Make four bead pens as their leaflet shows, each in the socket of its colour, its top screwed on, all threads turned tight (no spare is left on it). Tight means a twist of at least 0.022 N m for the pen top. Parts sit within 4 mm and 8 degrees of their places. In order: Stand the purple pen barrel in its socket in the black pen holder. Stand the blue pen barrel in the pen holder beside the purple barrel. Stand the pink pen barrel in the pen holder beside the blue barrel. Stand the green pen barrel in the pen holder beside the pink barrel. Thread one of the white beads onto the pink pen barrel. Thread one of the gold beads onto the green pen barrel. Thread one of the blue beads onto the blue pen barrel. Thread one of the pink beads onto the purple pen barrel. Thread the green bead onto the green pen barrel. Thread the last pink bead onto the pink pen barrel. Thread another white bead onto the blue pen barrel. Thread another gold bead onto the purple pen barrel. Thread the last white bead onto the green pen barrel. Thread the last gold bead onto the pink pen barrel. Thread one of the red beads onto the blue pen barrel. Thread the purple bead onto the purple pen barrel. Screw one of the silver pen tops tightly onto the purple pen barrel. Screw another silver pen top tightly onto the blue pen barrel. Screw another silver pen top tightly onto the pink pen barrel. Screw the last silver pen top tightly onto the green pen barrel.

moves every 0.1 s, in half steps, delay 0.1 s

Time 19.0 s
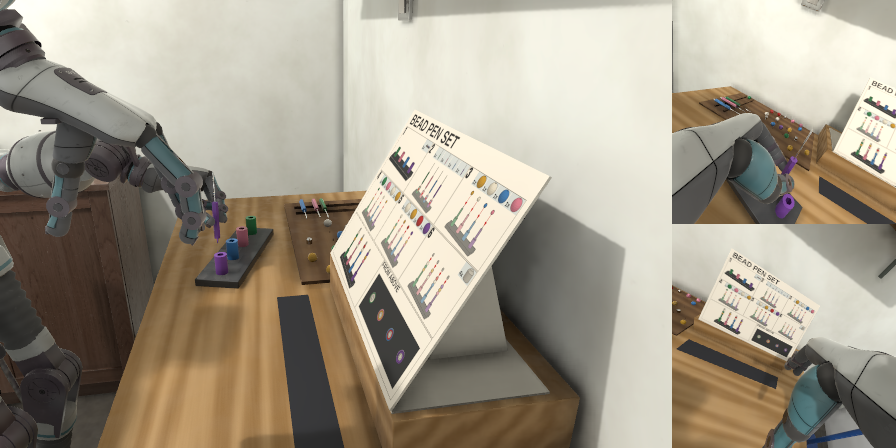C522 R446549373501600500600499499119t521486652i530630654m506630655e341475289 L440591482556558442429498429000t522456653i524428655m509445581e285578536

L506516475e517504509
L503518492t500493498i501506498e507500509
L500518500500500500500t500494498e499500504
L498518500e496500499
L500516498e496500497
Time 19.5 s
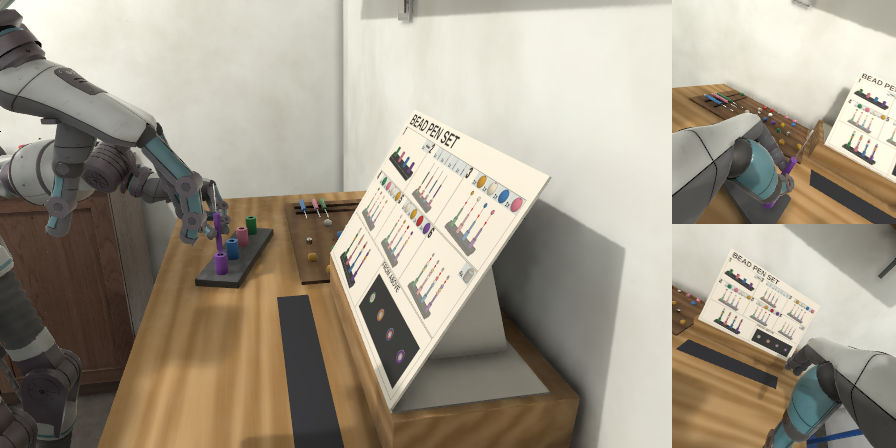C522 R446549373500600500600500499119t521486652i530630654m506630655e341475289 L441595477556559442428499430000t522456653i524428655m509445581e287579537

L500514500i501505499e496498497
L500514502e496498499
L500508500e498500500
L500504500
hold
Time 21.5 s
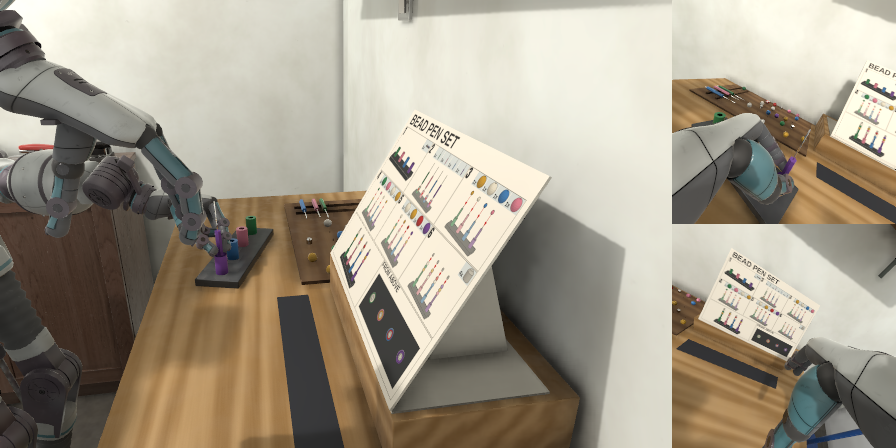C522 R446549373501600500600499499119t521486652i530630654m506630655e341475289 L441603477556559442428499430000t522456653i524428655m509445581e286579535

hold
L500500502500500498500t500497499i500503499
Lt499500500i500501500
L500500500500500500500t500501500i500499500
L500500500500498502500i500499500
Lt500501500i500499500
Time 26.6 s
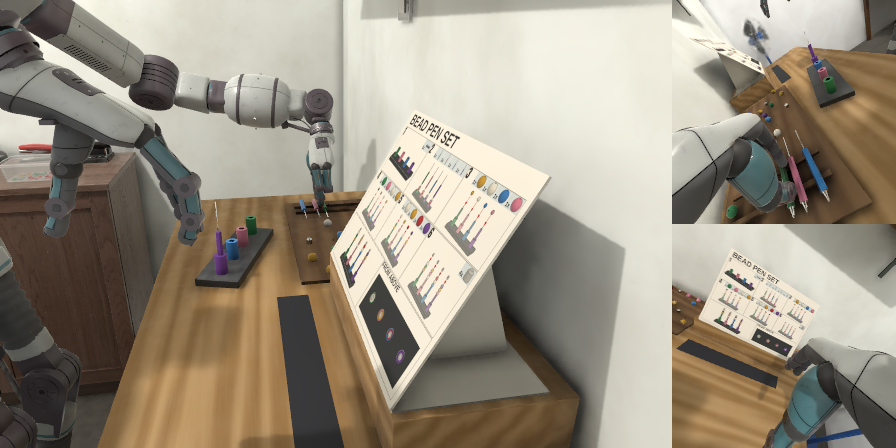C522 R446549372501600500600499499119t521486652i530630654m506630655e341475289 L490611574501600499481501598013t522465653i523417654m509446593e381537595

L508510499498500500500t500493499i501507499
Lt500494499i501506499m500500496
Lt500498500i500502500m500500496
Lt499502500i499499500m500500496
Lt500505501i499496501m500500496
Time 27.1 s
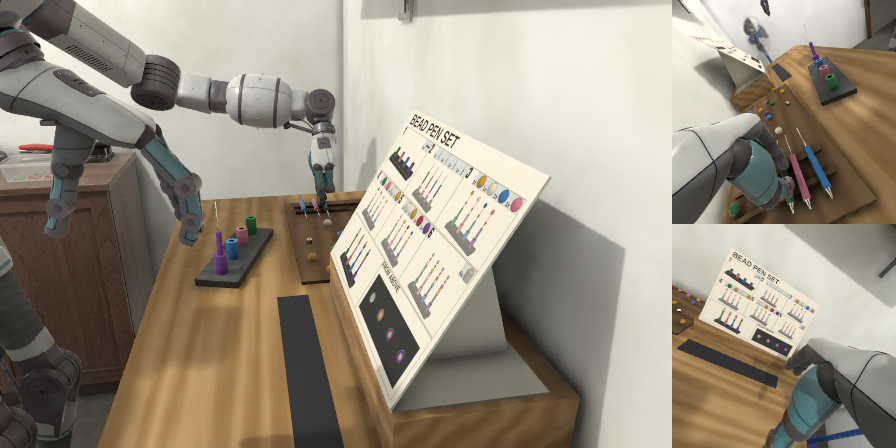C522 R446549373501600500600499499119t521486652i530630654m506630655e341475289 L491611574501600499481501598002t522458652i524425653m509446586e382537594

L504506499i499495501
L508504501t500505501i499495501m500500501
L512506502t499505501i499495501m500500503
L514506502t499505501m500500504
L514506502m500500504
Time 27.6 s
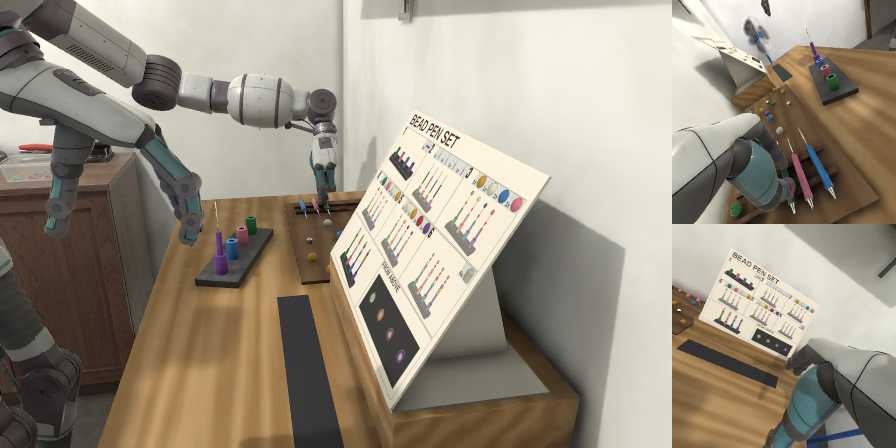C522 R446549373501600500600499499119t521486652i530630654m506630655e341475289 L493611574501600499481502598007t522461652i523422654m509446586e384537593

L512506502
L510506502t499504501i500497501m500500502
Lm500500502
hold
hold
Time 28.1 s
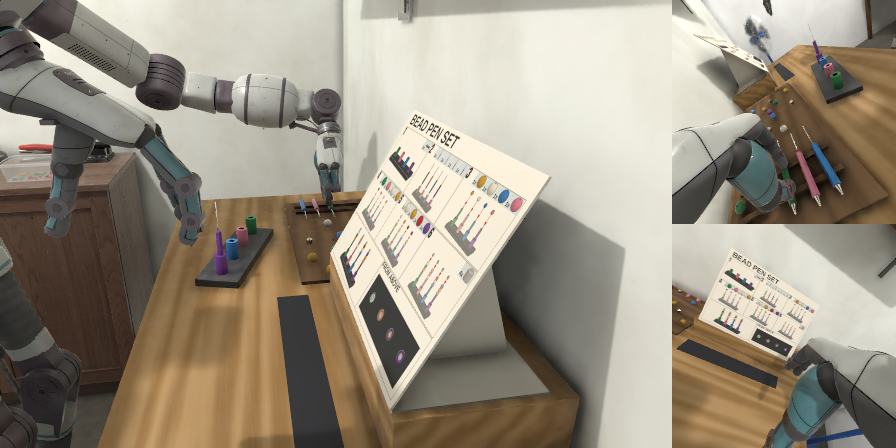C522 R446549373501600500600499499119t521486652i530630654m506630655e341475289 L495611574501600498481502598010t522463652i524420654m509446590e386536592

L506508501i499498500m500500501
L512508502
L516508503
L516508503
L515508505
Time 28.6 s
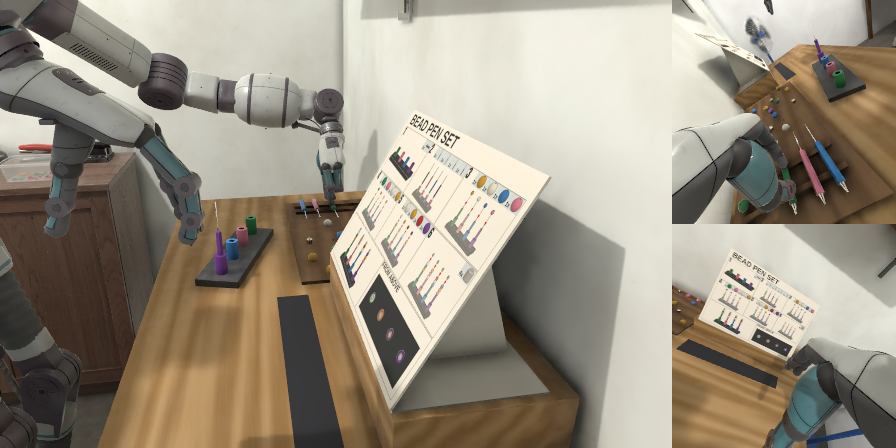C522 R446549372501600500600499499119t521486652i530630654m506630655e341475289 L498611575501600499481502598010t523463652i523419654m509446591e389536590

L513508504i500500501
L510508502t499501500m500500499
Lt499501501
Lt499501501i500499500
L500508500
L500506500
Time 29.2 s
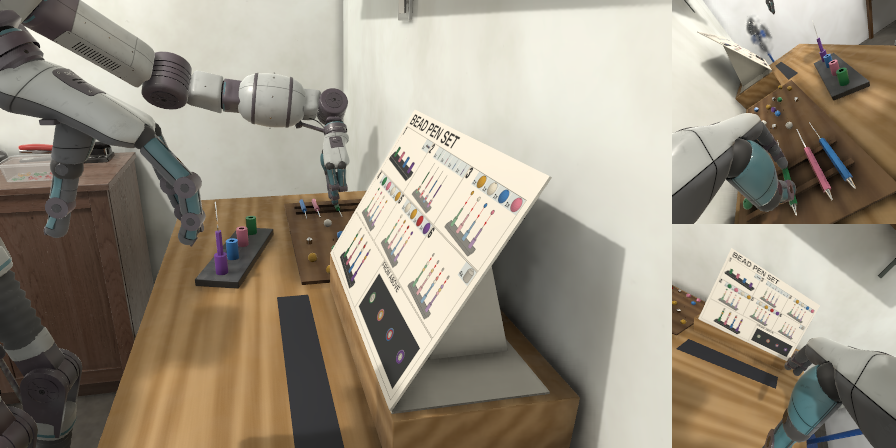C522 R446549373501600500600499499119t521486652i530630654m506630655e341475289 L499611575501600499481502598010t522464653i523420655m509446590e391535589

L496496499
L488486498i500499500m500500501
L472486495t500502500i500498500m500500503
L455492493t500502500
L443502491i499499500
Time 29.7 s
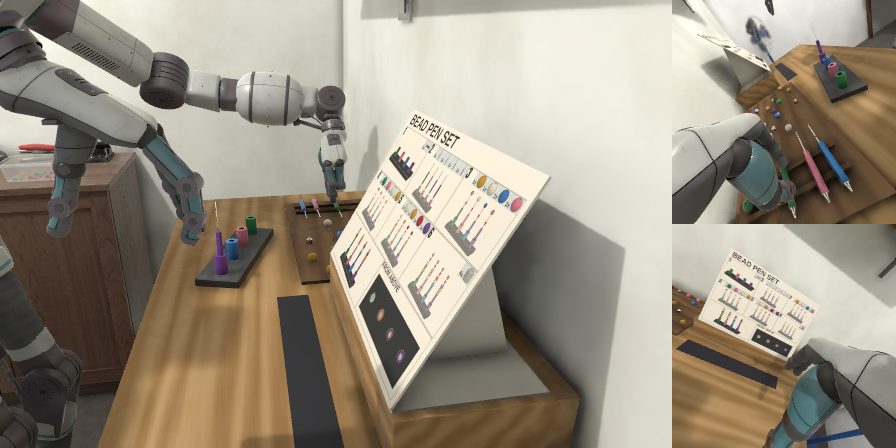C522 R446549373501600500600499499119t521486652i530630654m506630655e341475289 L496609574501600499481501598013t521465653i523418655m509446592e384536594

L443502491e442502535
L451504492
L462504496
L476506496
hold
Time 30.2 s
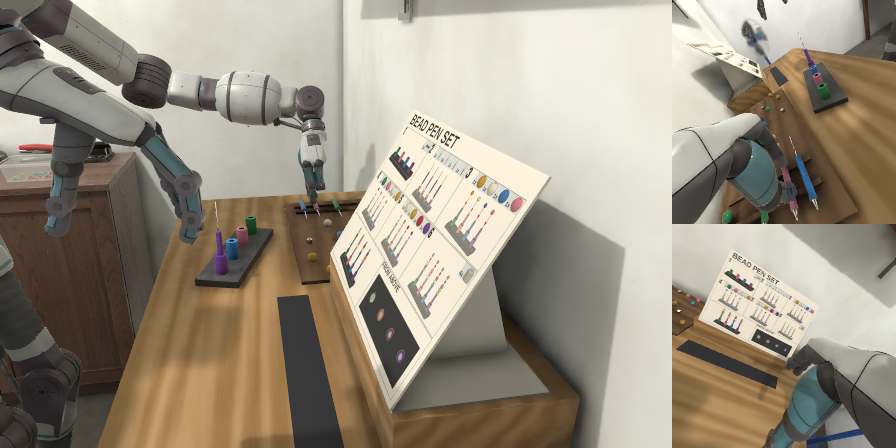C522 R446549373501600500600499499119t521486652i530630654m506630655e341475289 L483609572501600499481501598014t521466653i523417655m509446593e372537600

hold
hold
hold
hold
L500510502
L502520502
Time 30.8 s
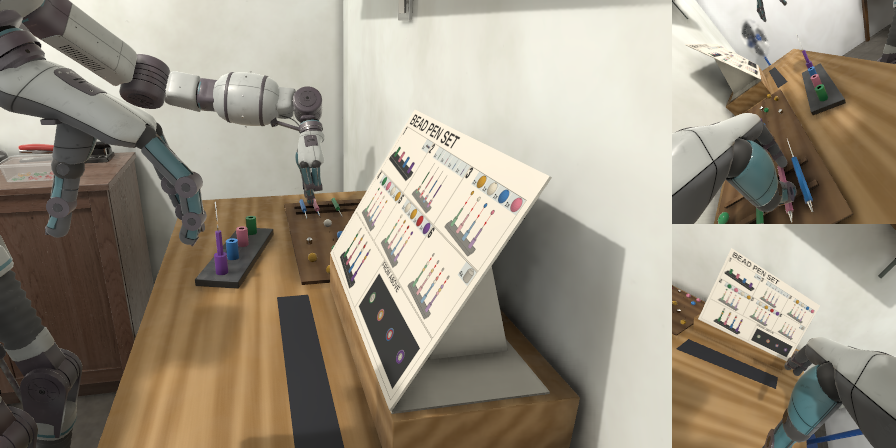C522 R446549373501600500600499499119t521486652i530630654m506630655e341475289 L483609572501600498481502598014t521466653i523417655m509446593e372537600

L504520501
L510510502
L513504504
L514502502
L512502502
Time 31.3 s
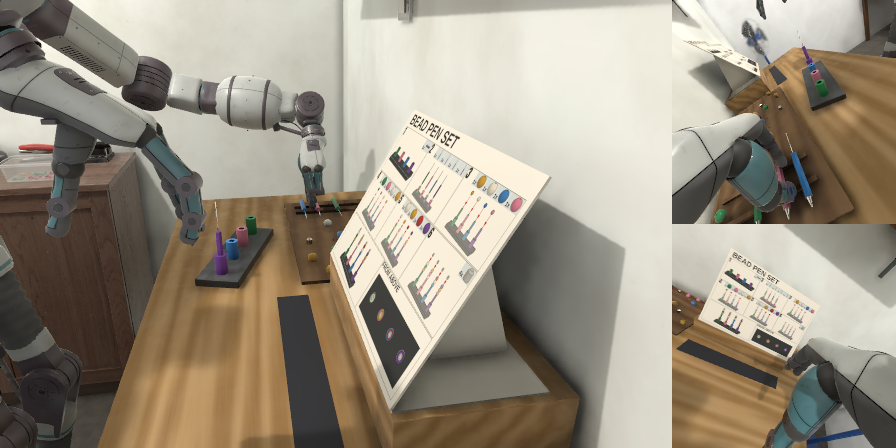C522 R446549373501600500600499499119t521486652i530630654m506630655e341475289 L485612573501600498481502598014t521466653i523417655m509446593e375538598

L512502502
L508500501
hold
hold
hold
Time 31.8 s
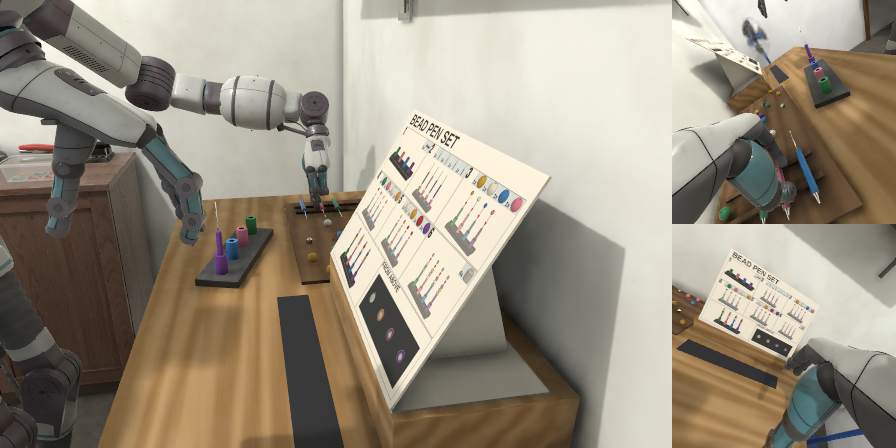C522 R446549373501600500600499499119t521486652i530630654m506630655e341475289 L487612573501600498481502598014t521466653i523417655m509446593e377538597

L498478500500492498500
L496460499501484494500
L490464498504466487500
L485486495507448481500
L481496495509438479500
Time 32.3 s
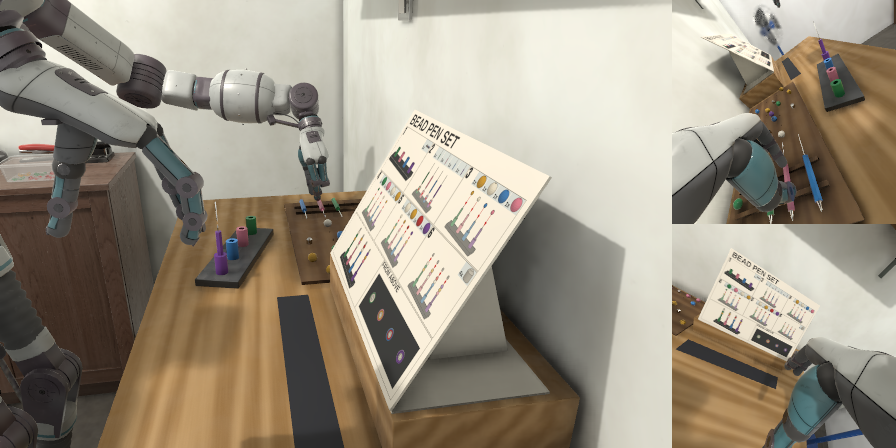C522 R446549373501600500600499499119t521486652i530630654m506630655e341475289 L485607573508600503458500591014t521466653i523417655m509446593e364537604

L483498493512438478500
L485502491513442480500
L489504490515446482500
L491502490517448485500
L490504488519448485500
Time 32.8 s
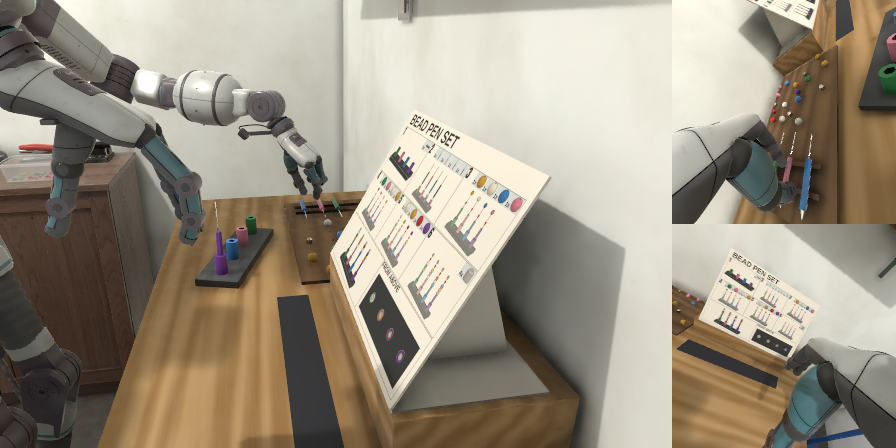C522 R446549373501600500600499499119t521486652i530630654m506630655e341475289 L482607572516596523419500558014t521466653i523417655m509446593e346538608

L491506490520446487500
L491506492524442490500
L493506493526438492500
L495506491527436496500
L495506491527440498500
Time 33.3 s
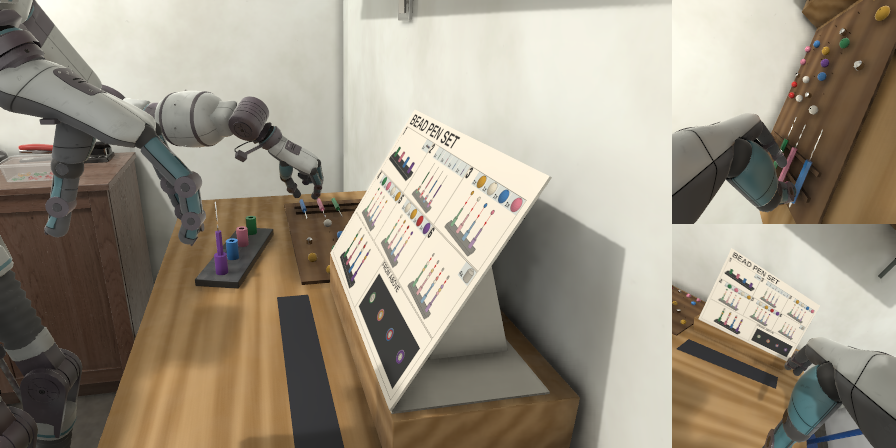C522 R446549373501600500600499499119t521486652i530630654m506630655e341475289 L480608571505589546401500510014t521466653i523417655m509446593e344560588

L497504493524450500500
L497504495518466501500
L500500498512482502500
hold
hold
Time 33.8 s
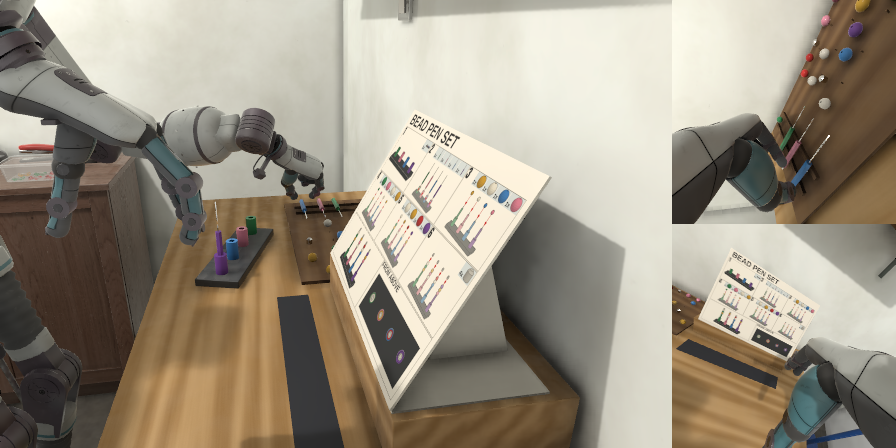C522 R446549373501600500600499499119t521486652i530630654m506630655e341475289 L479608571491582556401500484014t521466653i523417655m509446593e350568576

hold
L498518498
L498534498
L498538500
L500528502
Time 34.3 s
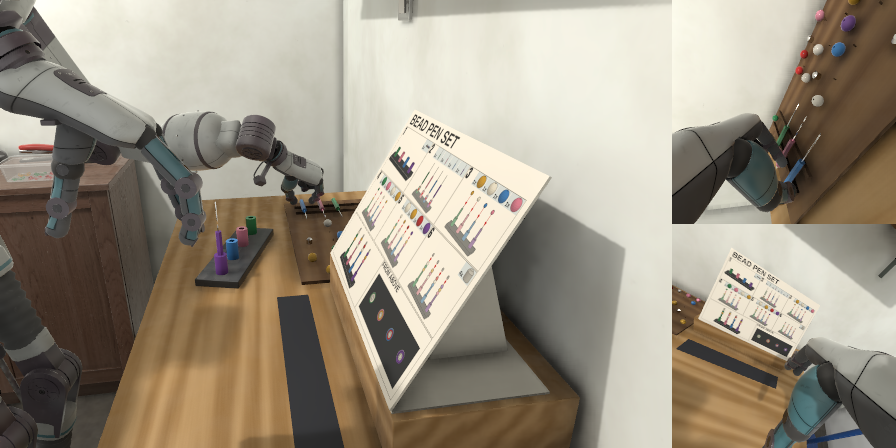C522 R446549373501600500600499499119t521486652i530630654m506630655e341475289 L478613571490582557401500484014t521466653i523417655m509446593e350569574

L500518500
hold
hold
hold
Lt500496500i500503500
Lt500495500i501505500
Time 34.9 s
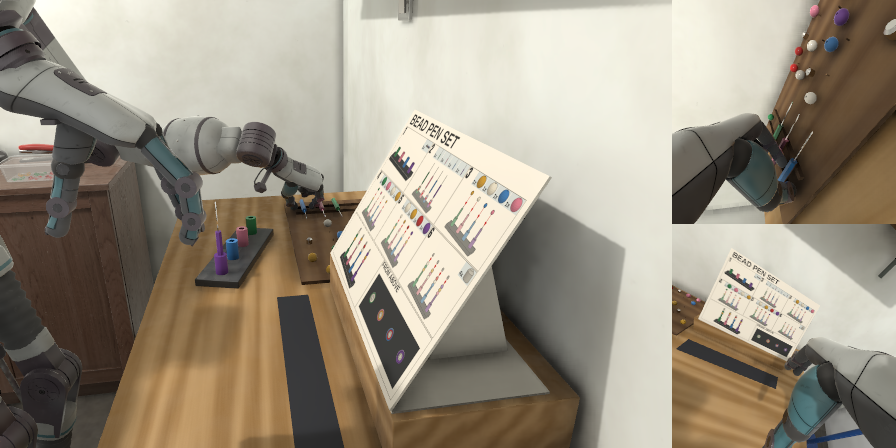C522 R446549373501600500600499499119t521486652i530630654m506630655e341475289 L478615571491582557401500484013t521466653i523418655m509446593e349569574

Lt500495500
Lt500495500i501505500
Lt500496500i500504500
Lt500496500i500504500
Lt500496500i501505500
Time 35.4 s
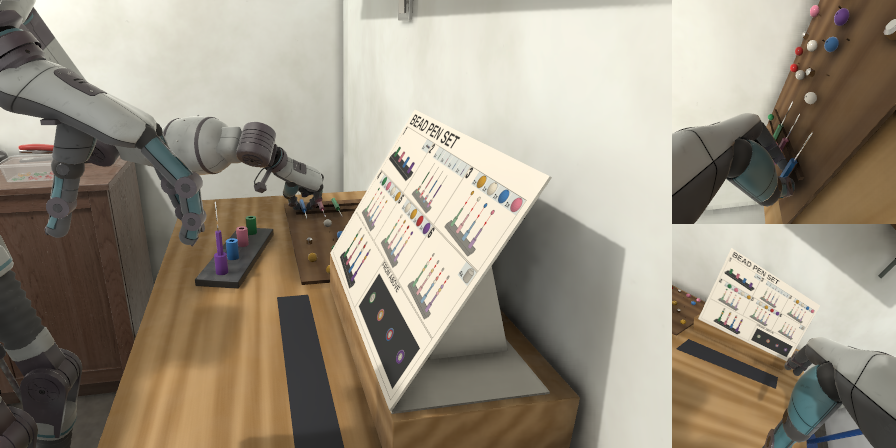C522 R446549373501600500600499499119t521486652i530630654m506630655e341475289 L478615571491582557401500484002t522458653i524425655m509446593e349569574

Lt500495500i501505500
Lt500499500i500501500
Lt500495498i500505498m500500499
Lt500491497i501509497m500501496
Lt500494498i501506498
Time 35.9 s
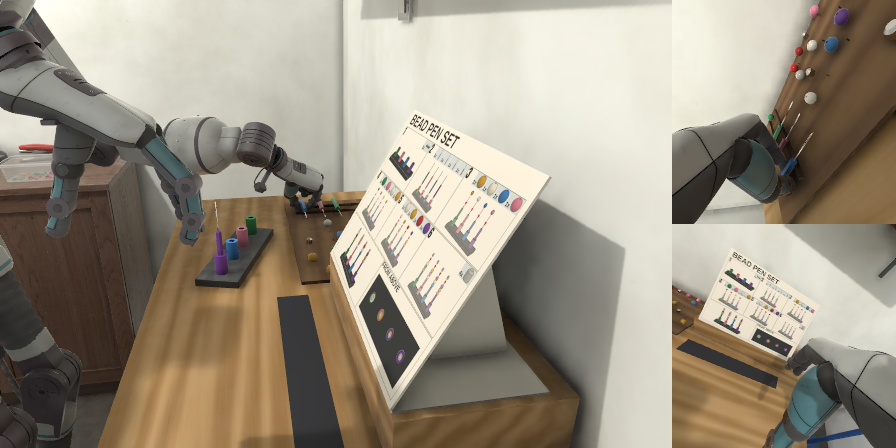C522 R446549373501600500600499499119t521486652i530630654m506630655e341475289 L478615571491582557401500484000t521456653i524427655m509446591e349569574

Lt501496499i501505499m500500496
Lm500500496
Lm500500496
Lm500500496
hold
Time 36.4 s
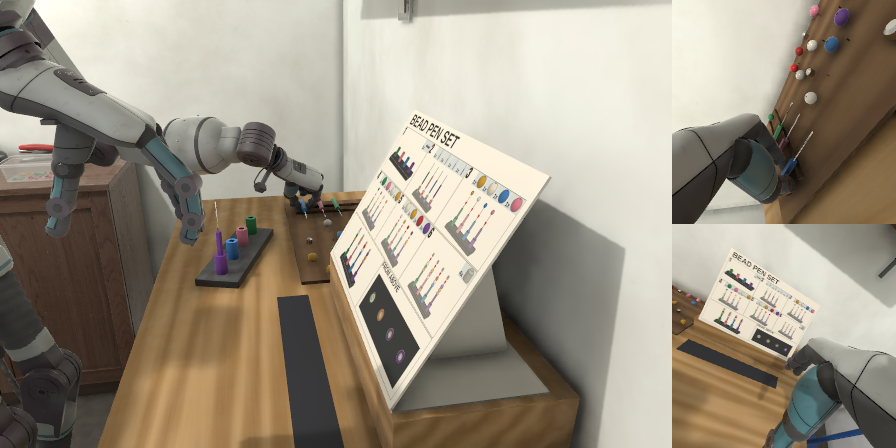C522 R446549373501600500600499499119t521486652i530630654m506630655e341475289 L478615571491582557401500484000t522456653i524427655m509447585e349569574

L500484500498500500500m500499498
L500458500
L493434491488494498500
L481426470472486495500
L467432454457478491500t501494498i501506498m500499498
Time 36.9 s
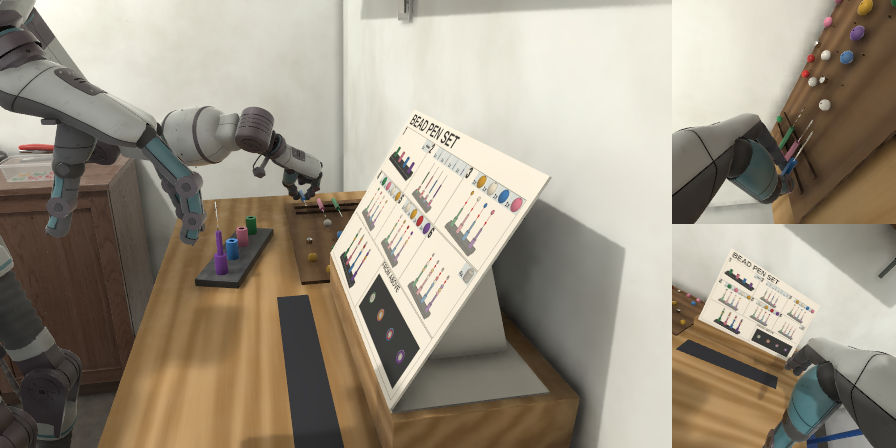C522 R446549373501600500600499499119t521486652i530630654m506630655e341475289 L477604568490587548402500479000t522456653i524427655m509446583e349569574

L460444447449474488500t501493498i501507498m500499497
L456454444446472485500t501492497i501508497
L455458442446472483500t501491497i501508497m500500498
L453460442447472479500t501489497i501509497
L453464442447472475500i501510497e430536430
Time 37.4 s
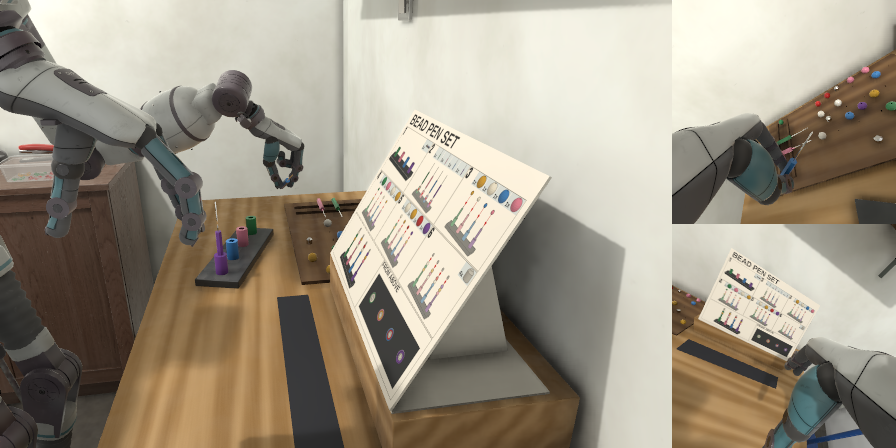C522 R446549373501600500600499499119t521486652i530630654m506630655e341475289 L466591551499600501410499457000t522456653i524428654m509445579e337577561

L451472441450470473500
L449480439450472471500
L446492436453472468500e384520414
L444502436455472464500e362500451
L442512434456472462500e348482475
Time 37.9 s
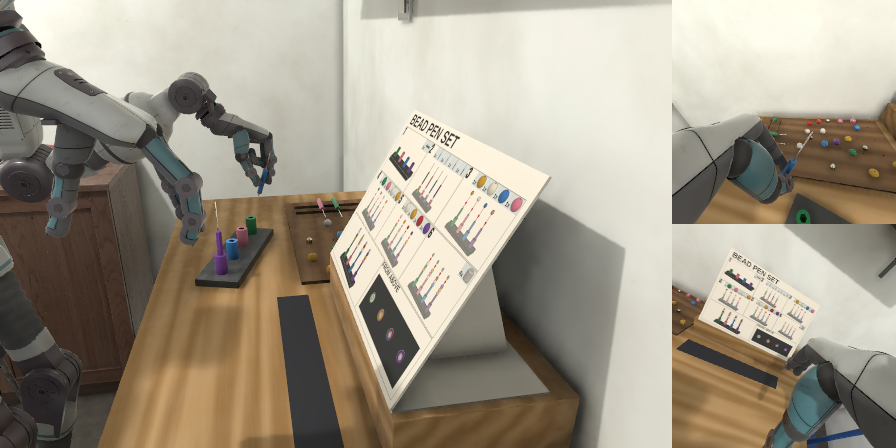C522 R446549372501600500600499499119t521486652i530630654m506630655e341475289 L454586534530588462424499436000t522456653i524428655m509445579e310583542

L440522431456472460500e342472472
L441522425462474461500e355466460
L443524418471480469500e378466456
L453516419480486476500e413472461
L465514431e446482473
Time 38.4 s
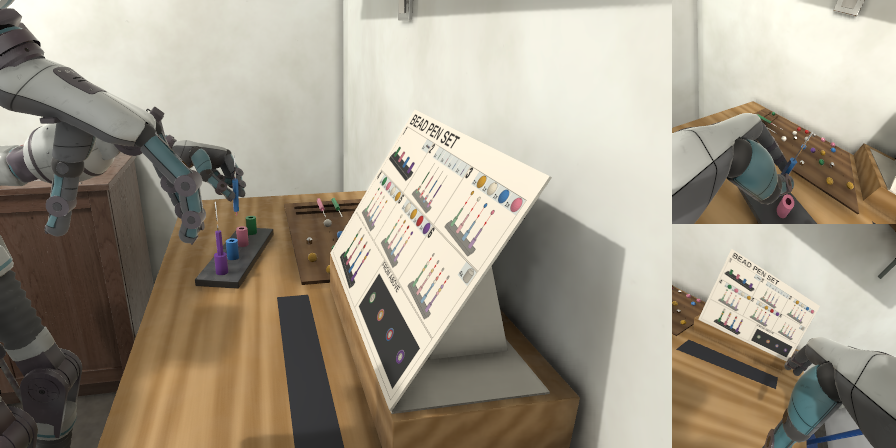C522 R446549373501600500600499499119t521486652i530630654m506630655e341475289 L441589515561561450438498422000t522456653i524428655m509445579e278576533

L479508454495498495500e471490489
L493500481e490494500
L497506495t501493498i501506498m500499499e495498503
L500502500t500496499i500503499e499500504
Lm500500501e499500504
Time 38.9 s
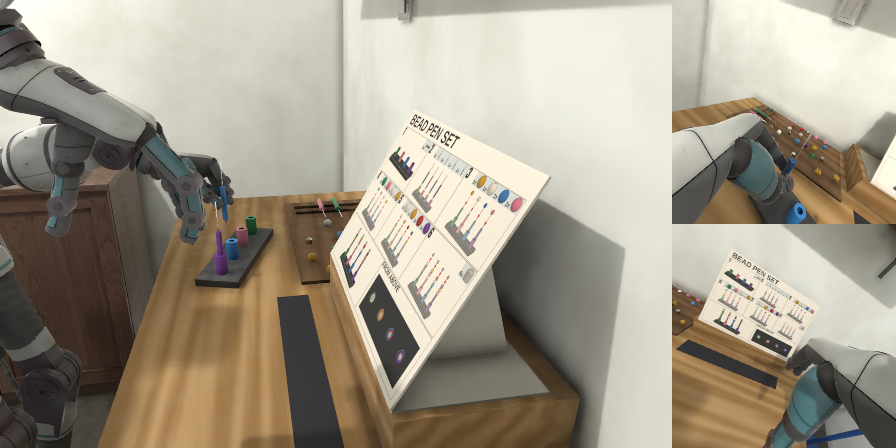C522 R446549373500600500600500499119t521486652i530630654m506630655e341475289 L438591509563559449439497421000t522456653i524428655m509444578e274574531

Lm500501502
Lm500501502
L500500500
hold
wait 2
L510500477500502500500e519504521
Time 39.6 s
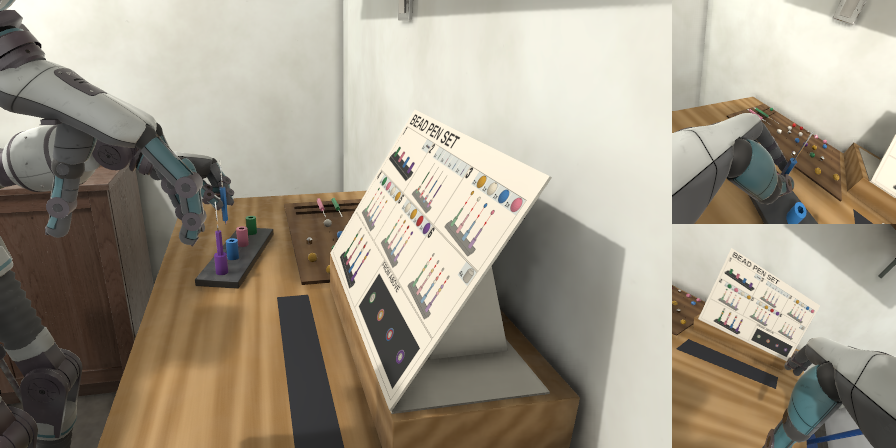C522 R446549373501600500600499499119t521486652i530630654m506630655e341475289 L438590509563559449439497421000t522456653i524427655m509445581e274574531

L522500455500504500500e538510541
L528502444500506500500e548514538
L526504443500506502500i501505499m500500501e544516515
L520510455t501496499i501504499e536512514
L513516472498504500500e526504527
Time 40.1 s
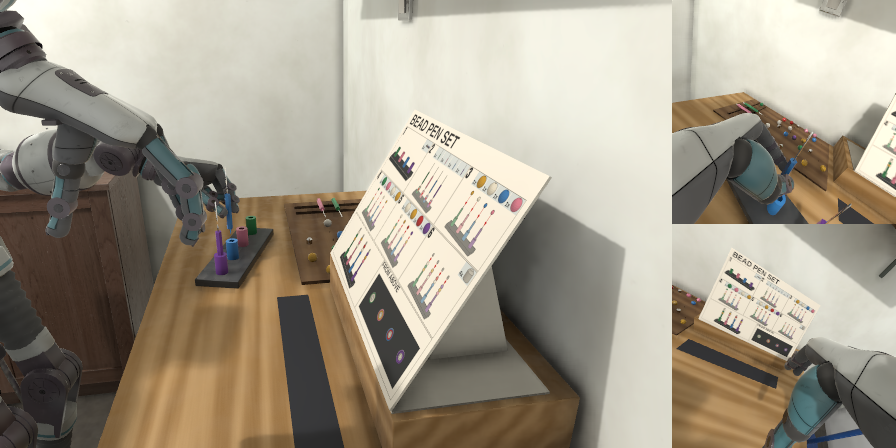C522 R446549373501600500600499499119t521486652i530630654m506630655e341475289 L444591496561559447436497423000t522456653i524427655m509445581e284578537

L504522488t501495498i501505498e512498524
L500518498e502498511
L500516500500500500500i500504499e500498502
L500518500t500495499e498500498
L502512498
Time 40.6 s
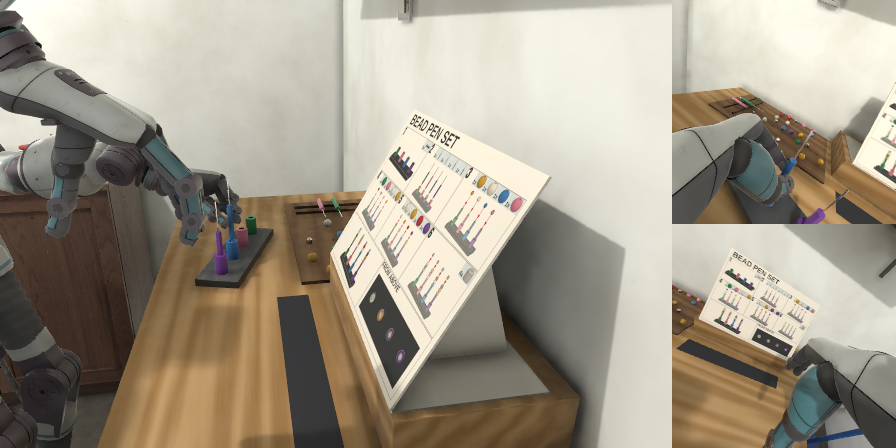C522 R446549373501600500600499499119t521486652i530630654m506630655e341475289 L445596494560558446435497424000t522456653i524427655m509445581e286577540

L498516500t500496499
hold
hold
L500500500
hold
